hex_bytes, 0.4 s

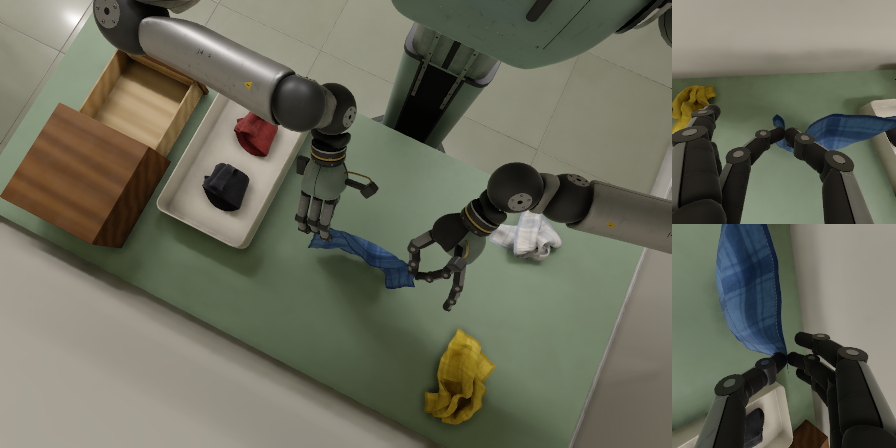R -26 719 101, -8 75 -66, -42 -63 -66, 0, tips 0 -6 142, 23 21 147, 0 11 144, -23 21 147. L 158 715 9, -48 70 -53, -78 -7 62, 0, tips 0 10 145, 23 -78 145, 0 -6 148, -23 -87 142. Base. Camera 1783, 0 99 14, 100 0 0

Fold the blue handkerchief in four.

7FF72F7A0800800800FFF800800800800800800800800800800800800735818799800800800FFF800800800800800800800800800800800800800800800
